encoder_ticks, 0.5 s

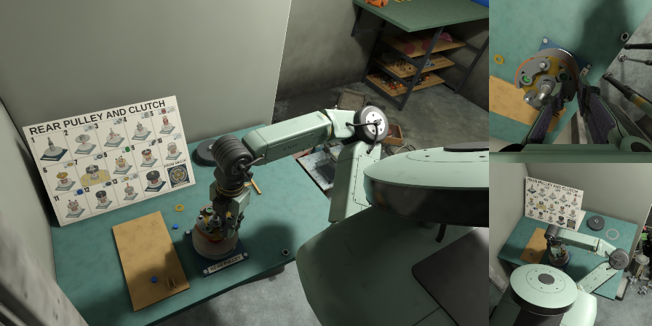R joints 48 116 -61 133 -52 91 154, 474 147 987, -1 0 -100, -88 -47 1, 24. Torso joints 611. Base. Camera 51 379 1699, 60 -37 -71, -46 -88 7
2590,3369,1352,3558,1461,3086,3800,24,611,0,0,2048

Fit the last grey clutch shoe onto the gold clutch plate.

2590,3369,1350,3559,1459,3085,3801,39,612,0,0,2048
